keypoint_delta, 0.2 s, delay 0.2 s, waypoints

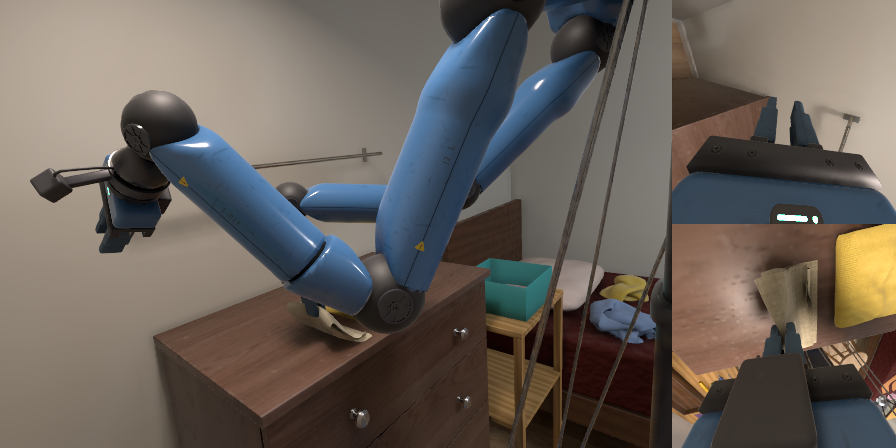R -71 297 720, 10 99 12, 68 -15 72, 9. L -330 80 525, -66 58 49, -31 -79 52, 22. Base. Camera 558, -2 18 98, 100 10 0

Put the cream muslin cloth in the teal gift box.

R502493502502500502496501496 L499499500501501500501500499 B500500500
